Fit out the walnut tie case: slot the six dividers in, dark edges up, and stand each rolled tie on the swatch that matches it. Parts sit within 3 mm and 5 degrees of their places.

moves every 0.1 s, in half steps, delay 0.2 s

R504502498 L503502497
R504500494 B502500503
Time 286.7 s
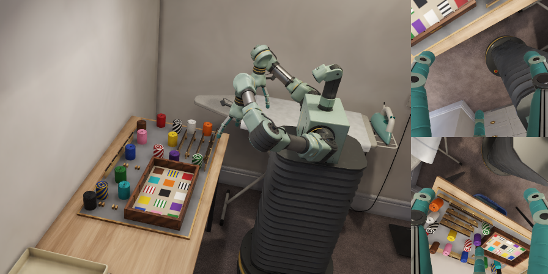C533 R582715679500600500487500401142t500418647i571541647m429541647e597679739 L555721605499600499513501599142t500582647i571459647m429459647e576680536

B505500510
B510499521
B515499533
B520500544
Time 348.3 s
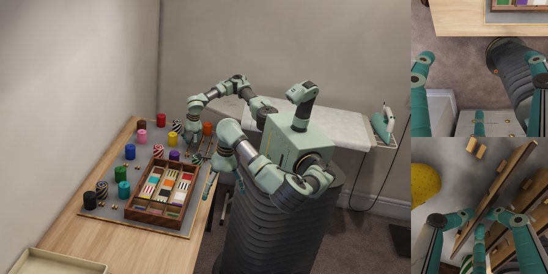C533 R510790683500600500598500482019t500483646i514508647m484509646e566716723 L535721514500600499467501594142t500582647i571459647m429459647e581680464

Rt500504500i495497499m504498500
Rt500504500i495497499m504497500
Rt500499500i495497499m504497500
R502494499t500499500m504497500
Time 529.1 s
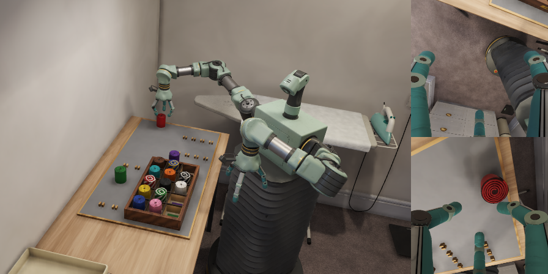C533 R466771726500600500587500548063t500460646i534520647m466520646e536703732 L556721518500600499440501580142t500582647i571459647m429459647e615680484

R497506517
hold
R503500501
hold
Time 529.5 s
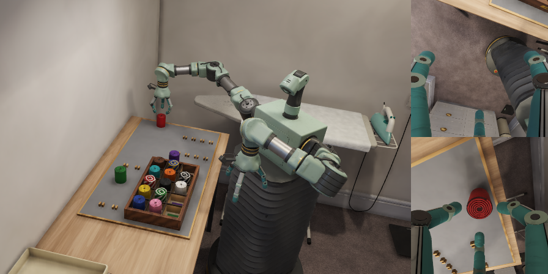C533 R463773735500600500588500548063t500460646i534520647m466520646e533704732 L556721518500600499440501580142t500582647i571459647m429459647e616680484

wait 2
R503502497
R503508497
R504522494
R503532497
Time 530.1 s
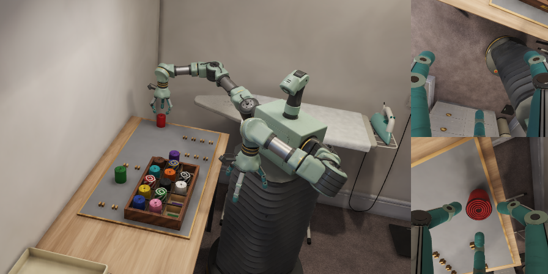C533 R463773735500600500587500548063t500460646i534520647m466520646e533704731 L556721518500600499440501580142t500582647i571459647m429459647e615680484

R503542497e490522498
R504542498
R504534498
R502522499
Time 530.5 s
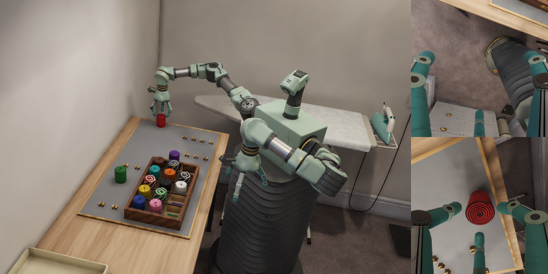C533 R463778734500600500587500548063t500460646i534520647m466520646e533706731 L556721518500600499440501580142t500582647i571459647m429459647e615680484

R502510499
hold
hold
hold
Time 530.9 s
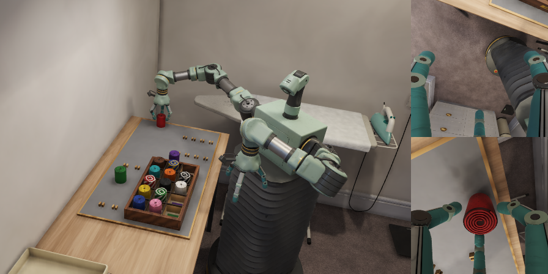C533 R463784734500600500587500548063t500460646i534520647m466520646e532708731 L556721518500600499440501580142t500582647i571459647m429459647e615680484

Rt500508500i493496500m507496500
Rt500511500i490494500m510494500
R504498498500498500500t500511500i490494500m510494500
Rt500511500i496498500m504498500
R504496498t500502499i495497498m504498498
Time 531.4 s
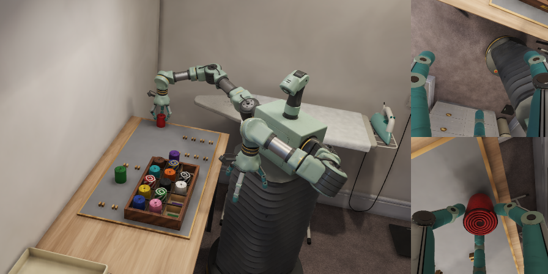C533 R463784734500600500587500548050t500467646i529517647m471517647e532708731 L556721518500600499440501580142t500582647i571459647m429459647e616680484

R503494501t500505497i490494495m509495496
R503486501t500508496i485491494m514491495
R503472501500502500500i486492495m513493496
R504452498i487493496
